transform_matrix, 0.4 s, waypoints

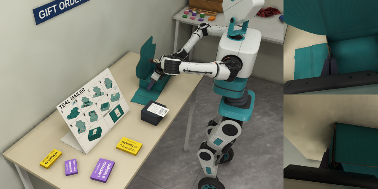R 585 -86 21, 73 1 -68, -1 100 0, 13. L 542 146 21, 40 0 -92, 0 -100 0, 2. Base. Camera -17 1540 1135, 32 -72 -62, -91 -41 0
right matrix: -0.680 -0.013 0.733 0.585 -0.005 1.000 0.013 -0.086 -0.733 0.005 -0.680 0.021; gripper: 0.013
left matrix: 0.918 -0.002 0.396 0.542 -0.003 -1.000 0.002 0.146 0.396 -0.003 -0.918 0.021; gripper: 0.002
base: 0.000 0.000 0.000

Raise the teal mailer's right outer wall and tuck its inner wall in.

right matrix: -0.630 0.012 0.776 0.586 0.012 1.000 -0.005 -0.086 -0.776 0.006 -0.630 -0.022
left matrix: 0.919 -0.011 0.394 0.542 -0.010 -1.000 -0.003 0.145 0.394 -0.001 -0.919 0.020; gripper: 0.000
